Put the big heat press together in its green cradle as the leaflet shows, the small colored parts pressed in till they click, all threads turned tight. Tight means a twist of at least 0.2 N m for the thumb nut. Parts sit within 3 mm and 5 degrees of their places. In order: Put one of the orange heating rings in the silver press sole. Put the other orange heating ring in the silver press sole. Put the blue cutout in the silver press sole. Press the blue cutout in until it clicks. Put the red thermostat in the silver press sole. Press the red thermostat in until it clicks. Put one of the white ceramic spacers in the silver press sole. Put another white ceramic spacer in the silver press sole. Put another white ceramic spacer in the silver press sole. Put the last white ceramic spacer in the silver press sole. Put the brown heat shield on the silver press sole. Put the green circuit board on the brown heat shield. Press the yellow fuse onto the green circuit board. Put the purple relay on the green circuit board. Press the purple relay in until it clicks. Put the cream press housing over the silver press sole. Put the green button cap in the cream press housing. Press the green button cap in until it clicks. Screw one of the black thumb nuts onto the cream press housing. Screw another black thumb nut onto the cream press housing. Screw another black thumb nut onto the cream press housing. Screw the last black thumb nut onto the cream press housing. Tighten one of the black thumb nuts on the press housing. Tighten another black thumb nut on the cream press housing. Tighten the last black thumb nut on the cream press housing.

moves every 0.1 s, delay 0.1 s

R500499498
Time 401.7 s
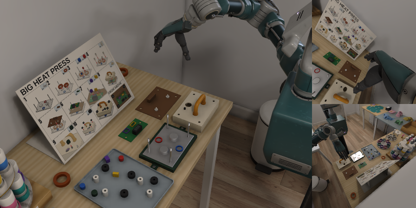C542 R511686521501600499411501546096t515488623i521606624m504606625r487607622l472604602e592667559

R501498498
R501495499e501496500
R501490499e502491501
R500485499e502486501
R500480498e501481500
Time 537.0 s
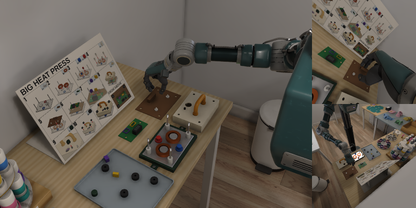C542 R497726526504600505414501551025t515527624i524566625m506568625r490541566l478539559e594669492

R491523543507500497500
R494532531
R497536520
R499531508
R500520501
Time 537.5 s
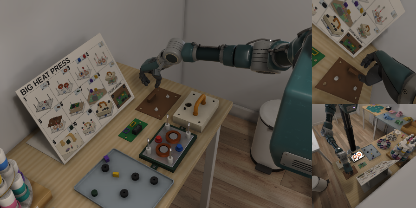C542 R493739543507599511414501551027t515526624i524568625m507568625r490540567l478539559e583670490

R500508498
hold
hold
hold
hold
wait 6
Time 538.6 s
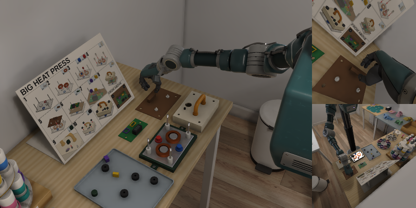C542 R493744544507599512414500551027t515526624i524568625m507568625r490540567l478539559e580671489

hold
Re497505495
R500498498e495510490
Re494512487
Re493512487
Re493511487
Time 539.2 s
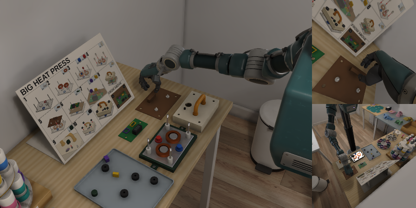C542 R493744543507599511414500551027t515526624i524568625m507568625r490540567l478539559e579676484

hold
hold
hold
R501503499
R500508498
R500516497
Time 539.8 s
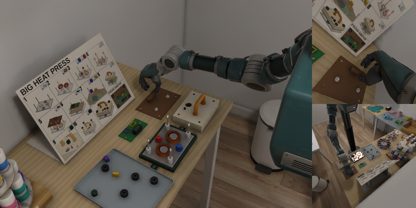C542 R493745544507599512414500551027t515526624i524568625m507568625r490540567l478539559e578677482

R500520497
R500519497
R500512498501501500500
R500505499
R501501498
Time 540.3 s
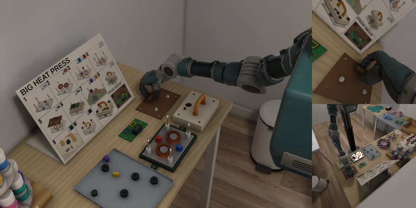C542 R493753543507599512414500551027t515526624i524568625m507568625r490540567l478539559e573678480

hold
hold
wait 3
Rt500504500i500496500m500495500
R501499498
Ri500496500m500495500
